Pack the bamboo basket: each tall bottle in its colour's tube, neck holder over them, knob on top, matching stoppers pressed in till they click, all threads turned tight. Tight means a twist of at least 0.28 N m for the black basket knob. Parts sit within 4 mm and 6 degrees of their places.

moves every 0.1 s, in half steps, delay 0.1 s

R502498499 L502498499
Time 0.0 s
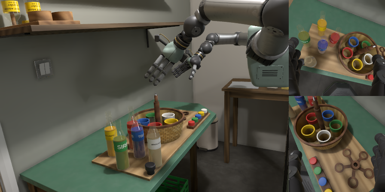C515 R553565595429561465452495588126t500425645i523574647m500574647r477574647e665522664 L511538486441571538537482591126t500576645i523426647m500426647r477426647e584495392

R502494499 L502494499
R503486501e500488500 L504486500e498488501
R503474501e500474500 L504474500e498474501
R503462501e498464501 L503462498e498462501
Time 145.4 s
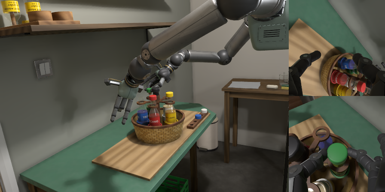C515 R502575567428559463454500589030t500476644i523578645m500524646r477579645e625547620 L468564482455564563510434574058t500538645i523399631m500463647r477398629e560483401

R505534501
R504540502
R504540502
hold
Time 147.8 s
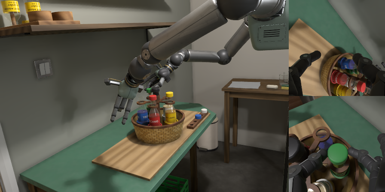C515 R502575567428559463454500589035t500475644i523578645m500527646r477579645e624546620 L468564482455564563510434574058t500538645i523399631m500463647r477398629e560483401

R504500502t500488500i500514492m500509500r500515491
Rt500490501i500514492r500516490
R504500502t500495501i500513491m500504501r500515490
Ri500512491r500511492
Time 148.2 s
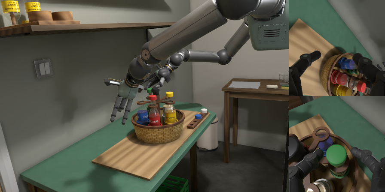C515 R502575567428559463454500589051t500465644i523589639m500534646r477591638e625546620 L468564482455564563510434574058t500538645i523399631m500463647r477398629e560483401

Ri500509493
Ri500506495r500503497
R503496501
R505490501500498500500
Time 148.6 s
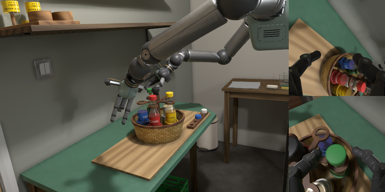C515 R502575567428559463454500589055t500463645i523601630m500535647r477601630e625546620 L468564482455564563510434574058t500538645i523399631m500463647r477398629e560483401

R519486510
R544490528
R569500543
R584508558
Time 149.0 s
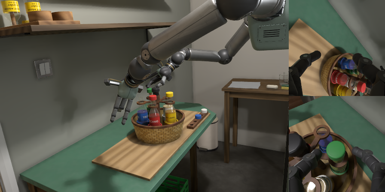C515 R506573570429559463453500588054t500463645i523602629m500535647r477602629e628546623 L468564482455564563510434574058t500538645i523399631m500463647r477398629e560483401

R590518559e589498546
R593530557e597494543
R592540551e599494535
R590546545e598492526
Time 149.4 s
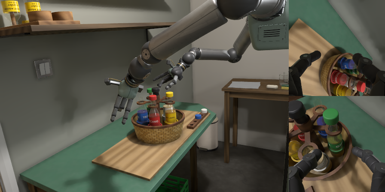C515 R525577582429559463453500588054t500463645i523602629m500535647r477602629e648546632 L468564482455564563510434574058t500538645i523399631m500463647r477398629e560483401

R591550542e598486522
R589550539498502501500e593480518
R591554538
R591558538
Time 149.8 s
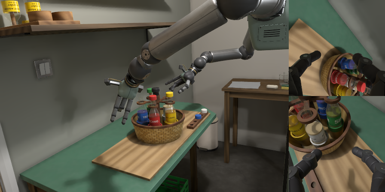C515 R544588591428559463454500589054t500463645i523602629m500535647r477602629e669543638 L468564482455564563510434574058t500538645i523399631m500463647r477398629e560483401

R589558539
R588558537
R587556535
R587558535
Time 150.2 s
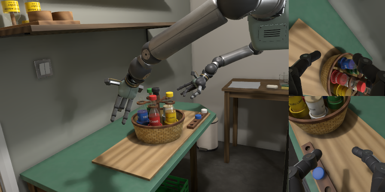C515 R563600599428559463454500589054t500463645i523602629m500535647r477602629e687537640 L468564482455564563510434574058t500538645i523399631m500463647r477398629e560483401

R587558535
R587558535
R582554534
R567544528
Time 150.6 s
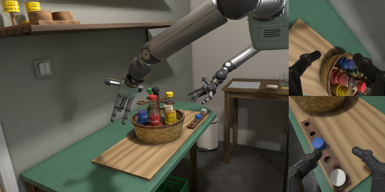C515 R582613607428559463454500589054t500463645i523602629m500535647r477602629e698530640 L468564482455564563510434574058t500538645i523399631m500463647r477398629e560483401

R548530519
R523514508
R505502501501502502500
hold
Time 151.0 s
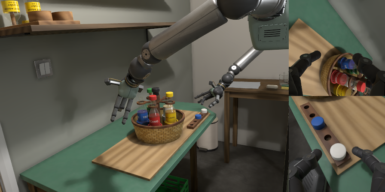C515 R592620611428559463454500589054t500463645i523602629m500535647r477602629e702527640 L468564482455564563510434574058t500538645i523399631m500463647r477398629e560483401

R502498499500500500500
hold
R500502500t500502500m500498500
R494518497t500505500m500494500
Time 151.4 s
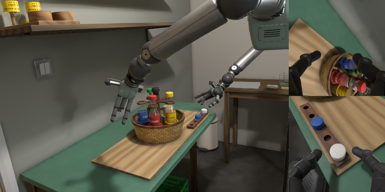C515 R592620611428559463454499589054t500463645i523602629m500535647r477602629e702527639 L468564482455564563510434574058t500538645i523399631m500463647r477398629e560483401

R489534493
R486538492t500505500m500494500
R487530494t500505500m500494500
R495518496t500505500m500494500
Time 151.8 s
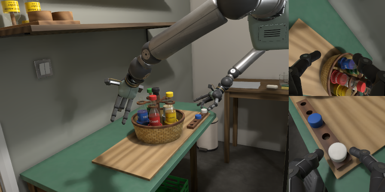C515 R590626610428558463454499589045t500467645i523602629m500530647r477602629e700533636 L468564482455564563510434574058t500538645i523399631m500463647r477398629e560483401

Rt500505500m500494500
R503500501t500505500m500494500
Rt500505500m500498500
R500498500499500498500t500507498i500499501m500488496r500499501
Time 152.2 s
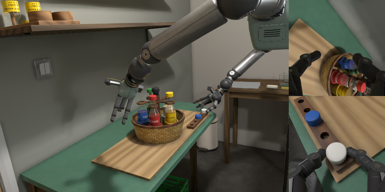C515 R589628609428558463454499589034t500472645i523602629m500524648r477602629e698535635 L468564482455564563510434574058t500538645i523399631m500463647r477398629e560483401

Rt500519493i500496503m500470486r500496503
Rt500529486i500494505m500455474r500494505
R503500501t500532485i500494505m500454472r500494505
Rt500532485i500494505m500453472r500494505
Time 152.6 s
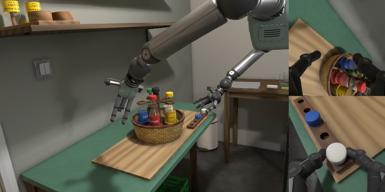C515 R589628609428559463454500589030t500475644i523598633m500522646r477598633e698535635 L468564482455564563510434574058t500538645i523399631m500463647r477398629e560483401

Ri500493505r500493505
Ri500493504r500493504
Ri500493504r500493504
Ri500493504r500493504
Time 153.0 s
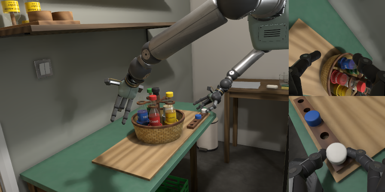C515 R589628609428559463454500589030t500475644i523590639m500522646r477590638e698535635 L468564482455564563510434574058t500538645i523399631m500463647r477398629e560483401

Ri500494504r500494504
R502498499i500494503r500494503
Ri500494503r500494503
Ri500494503r500494503
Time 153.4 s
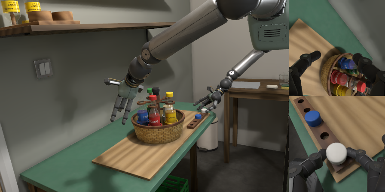C515 R589628609428559463454500589030t500475644i523582643m500522646r477582643e698535635 L468564482455564563510434574058t500538645i523399631m500463647r477398629e560483401

hold
hold
R502494499
R502486499e501490509
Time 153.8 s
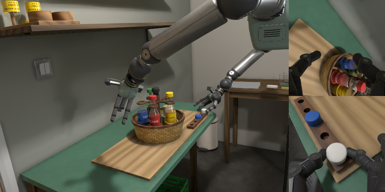C515 R589628609428559463454500589030t500475644i523578645m500522646r477578645e698535635 L468564482455564563510434574058t500538645i523399631m500463647r477398629e560483401

R502472499e505480516
R502460499
R497446495
R487432489
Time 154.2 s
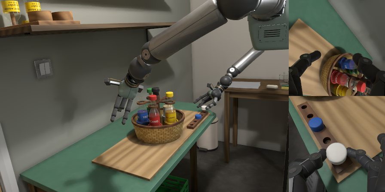C515 R589622609428559463454500589030t500475644i523577645m500522646r477577645e699531638 L468564482455564563510434574058t500538645i523399631m500463647r477398629e560483401

R476418479
R466408473
R458404467
R453408462
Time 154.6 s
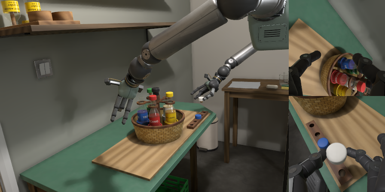C515 R582604604428559463454500589030t500475644i523577645m500522646r477577645e700525642 L468564482455564563510434574058t500538645i523399631m500463647r477398629e560483401

R451414459
R445420458
R440430452
R432434447
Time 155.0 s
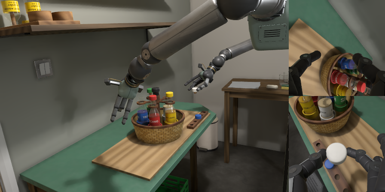C515 R570586595428559463455500589030t500475644i523577645m500522646r477577645e695526644 L468564482455564563510434574058t500538645i523399631m500463647r477398629e560483401

R429444444
R423448438501498502500
R421458439e392550477
R421466439
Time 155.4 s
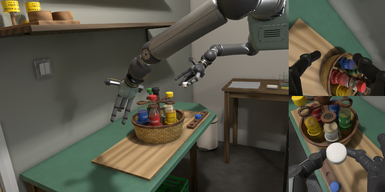C515 R554574582428559463454500589030t500475644i523577645m500522646r477577645e678539641 L468564482455564563510434574058t500538645i523399631m500463647r477398629e560483401

R419470436
R420476438
R429484444
R440492452
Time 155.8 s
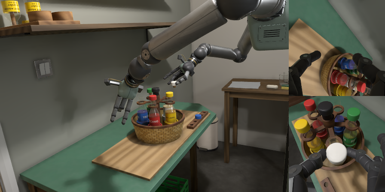C515 R535569569428559463454500589030t500475644i523577645m500522646r477577645e654547633 L468564482455564563510434574058t500538645i523399631m500463647r477398629e560483401

R456498463
R470502476
R487502489
hold
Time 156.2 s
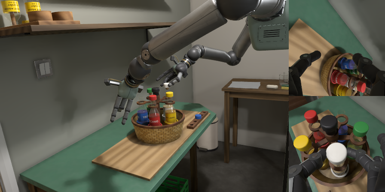C515 R526569561428559463454500589030t500475644i523577645m500522646r477577645e641550626 L468564482455564563510434574058t500538645i523399631m500463647r477398629e560483401

R503498501
hold
R503500501
R505510501
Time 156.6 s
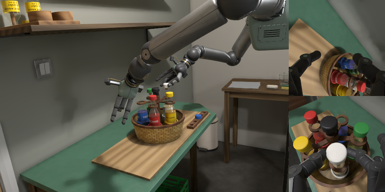C515 R526569561428559463454500589030t500475644i523577645m500522646r477577645e641550625 L468564482455564563510434574058t500538645i523399631m500463647r477398629e560483401

R507520500
R507526500
R505524501
R503520501
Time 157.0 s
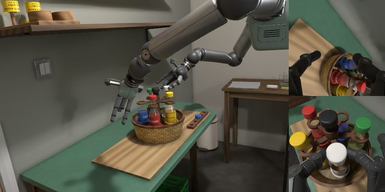C515 R526574561428559463454500589030t500475644i523577645m500522646r477577645e643552624 L468564482455564563510434574058t500538645i523399631m500463647r477398629e560483401

R503520501
R503520501
R505528501e502500499
R505534501
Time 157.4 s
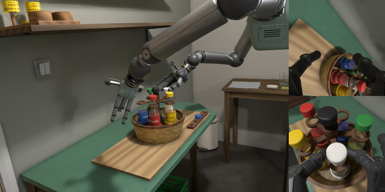C515 R526576561427557462454500589030t500475644i523577645m500523646r477577645e645552623 L469564482455564563510434574058t500538645i523399631m500463647r477398629e560483401

R505542501
R505542501
R505540501503500494500
hold
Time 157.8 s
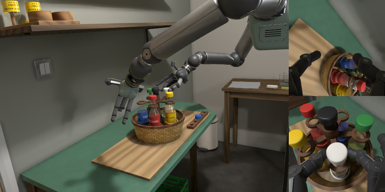C515 R526576561426556462454500589029t500476644i523577645m500523646r477577645e645552624 L469564482455564563510434574058t500538645i523399631m500463647r477398629e559483401

hold
R506526503
R505512501
R503502501
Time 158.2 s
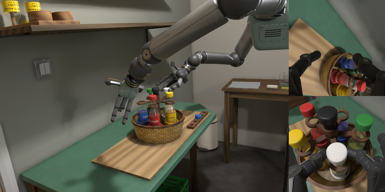C515 R526576561427557463454500589029t500476644i523577645m500523646r477577645e645552624 L469564482455564563510434574058t500538645i523399631m500463647r477398629e559483401

R505492501
R505490501
hold
hold
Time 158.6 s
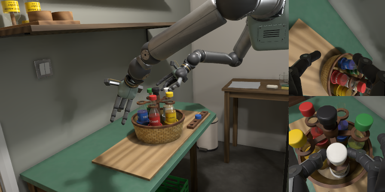C515 R526575561428559463454500589030t500476644i523577645m500523646r477577645e644552624 L468564482455564563510434574058t500538645i523399631m500463647r477398629e560483401

hold
hold
hold
R503498501t500524490m500462481
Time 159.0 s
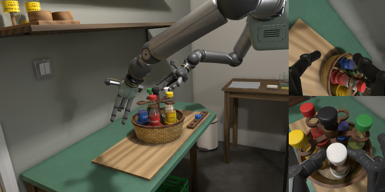C515 R526575561428559463454500589030t500476644i523577645m500523646r477577645e643552624 L468564482455564563510434574058t500538645i523399631m500463647r477398629e560483401

R503502501t500508498m500486496
R504502500500498500500t500499500m500500501
Rm500501500
R504498502
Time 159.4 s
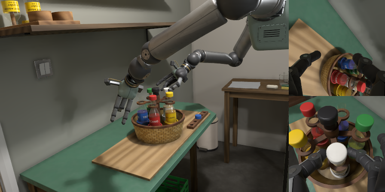C515 R526575561428559463453499588033t500473644i523577645m500525647r477577645e643552624 L468564482455564563510434574058t500538645i523399631m500463647r477398629e560483401

Rt500500499m500500499
Rt500498499m500501499
Rt500493500i500508496m500507499r500508496
R504496502t500488501i500516491m500511500r500516491
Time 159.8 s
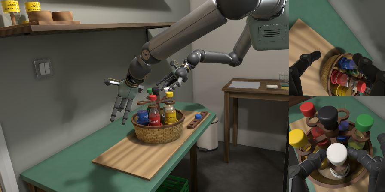C515 R526575561428559463453500588036t500472644i523578645m500526646r477578645e643552624 L468564482455564563510434574058t500538645i523399631m500463647r477398629e560483401

R506492503500502500500t500491501i500517490m500508500r500517490
R516496507t500495501i500515490r500515490
R532512516t500499500i500510492r500510492
R551530528501500497500i500507494r500507494
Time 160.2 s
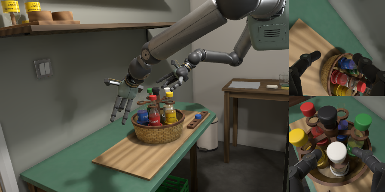C515 R528575562428559463454500589054t500463645i523597634m500535646r477597634e644552625 L468564482455564563510434574058t500538645i523399631m500463647r477398629e560483401

R569548536501498497500
R578560538501498497500e581488529
R581568541502496496500
R578568538502496496500i500501499r500501499
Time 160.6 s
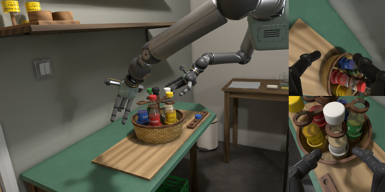C515 R542586570430561463453500588054t500463645i523602630m500535646r477602630e659550630 L468564482455564563510434574058t500538645i523399631m500463647r477398629e560483401

R575570538503496494500
R575570538503496494500
R576570539501496495500
R578572538502496496500
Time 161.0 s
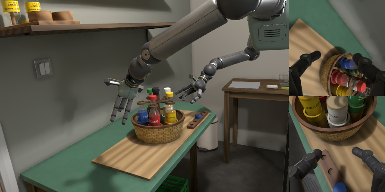C515 R559602578434565462450500587054t500463645i523602629m500535646r477602629e675546634 L468564482455564563510434574058t500538645i523399631m500463647r477398629e560483401

R573570539502496496500
R568566534502496496500
R555554528
R538538517
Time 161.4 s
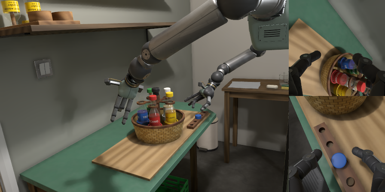C515 R574616585437567461447500585054t500463645i523602629m500535646r477602629e686541636 L468564482455564563510434574058t500538645i523399631m500463647r477398629e560483401

R518516508
R506504503
hold
hold
R494516497501500497500t500503500m500497500e483510498
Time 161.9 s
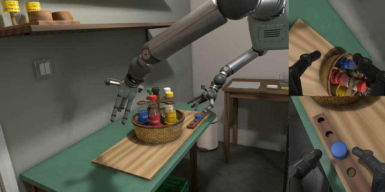C515 R577620587437567461448500585054t500463645i523602629m500535646r477602629e689540636 L468564482455564563510434574058t500538645i523399631m500463647r477398629e560483401

R486532496t500505500m500495500
R485538495502498499500
R488530495t500505500m500495500
R495518496t500505500m500495500
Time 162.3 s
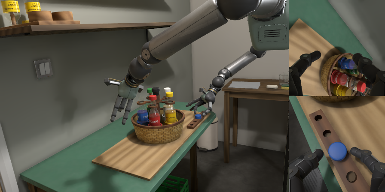C515 R574626586438569462447500585047t500467645i523602629m500532646r477602629e685543634 L468564482455564563510434574058t500538645i523399631m500463647r477398629e560483401

Rt500505500m500495500
Rt500505500m500495500
Rt500505500m500495500
Rt500505500m500495500
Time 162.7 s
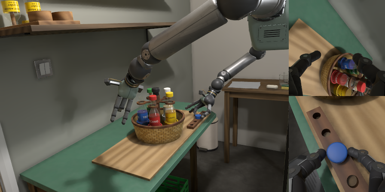C515 R574628586438569462447500585037t500472645i523602629m500526646r477602629e684545633 L468564482455564563510434574058t500538645i523399631m500463647r477398629e560483401

Rt500505499i500500501m500492498r500500501
Rt500517494i500498502m500473489r500498502
Rt500528487i500494505m500458477r500494505
Rt500532485i500494505m500455473r500494505
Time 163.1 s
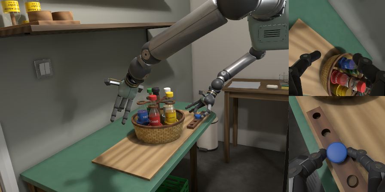C515 R574628586438569462447500585032t500474645i523602629m500524646r477602629e684545633 L468564482455564563510434574058t500538645i523399631m500463647r477398629e560483401

Rt500532485i500494505m500454473r500494505
Ri500494505r500494505
Ri500493505r500493505
Ri500493504r500493504
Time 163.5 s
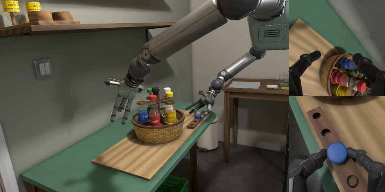C515 R574628586438569462447500585030t500476644i523595635m500523646r477595635e684545633 L468564482455564563510434574058t500538645i523399631m500463647r477398629e560483401

R501494502i500493504r500493504
R501486502i500493504r500493504
R503472501i500493504r500493504
R502460499i500493504r500493504
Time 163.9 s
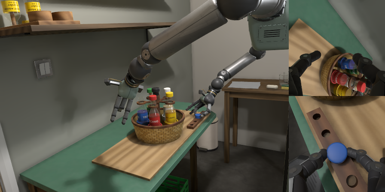C515 R573627586438569462447500585030t500476644i523586641m500523646r477587641e684544633 L468564482455564563510434574058t500538645i523399631m500463647r477398629e560483401

R489444497i500494503r500494503
R474428494
R459416493
R451412491500502500500
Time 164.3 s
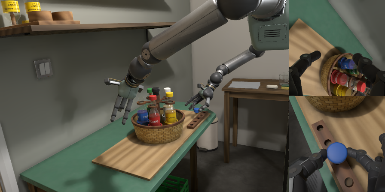C515 R570615585438569462447499585030t500476644i523579645m500523646r477579645e684542636 L468564482455564563510434574058t500538645i523399631m500463647r477398629e560483401

R440404488
R441410486e435500512
R436412486500502500500e424500509
R435416487
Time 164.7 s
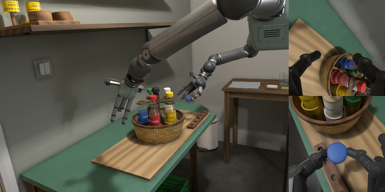C515 R558596583438569462448500585030t500476644i523579645m500523646r477579645e673541639 L468564482455564563510434574058t500538645i523399631m500463647r477398629e560483401

R433418483500502500500
R429422481500502500500
R424424477500504500500
R422430473500504500500
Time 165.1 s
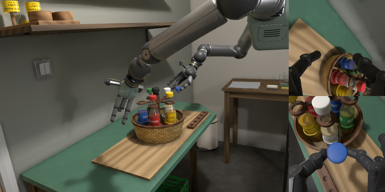C515 R542578579437569464450500586030t500476644i523579645m500523646r477579645e654542639 L468564482455564563510434574058t500538645i523399631m500463647r477398629e560483401

R419436468500504500500
R415444461
R414456455500502500500
R415468450
